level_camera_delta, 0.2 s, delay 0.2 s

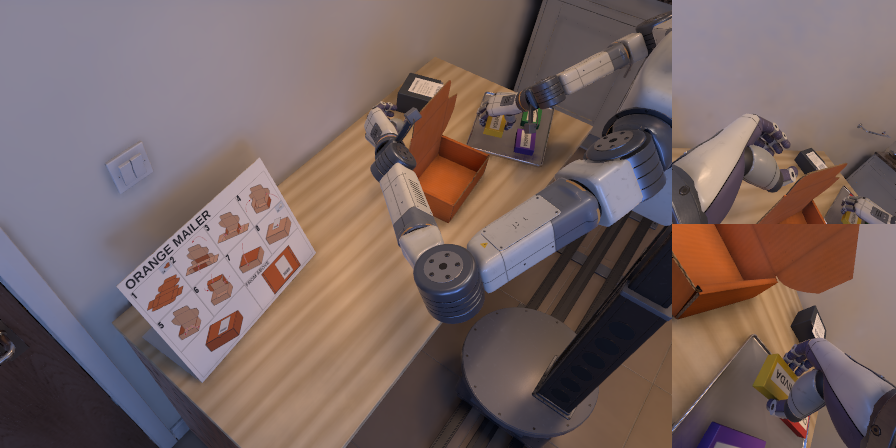R 480 1040 1206, 13 93 35, -94 0 35, 51, tips 16 13 125, 21 79 125, 4 80 125, -13 80 122, -27 76 109. L 147 792 949, 55 39 74, 76 13 -64, 29, tips 15 -25 125, 21 -69 125, 4 -69 125, -13 -70 122, -27 -72 109. Base. Camera 1103, 0 78 62, 100 0 0

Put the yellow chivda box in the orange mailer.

R481479485500467500485t500511499i500492499m500496499r500498499l500499500 L500500500500500500501t500500500i500500500m500501500l500500500 B500500500
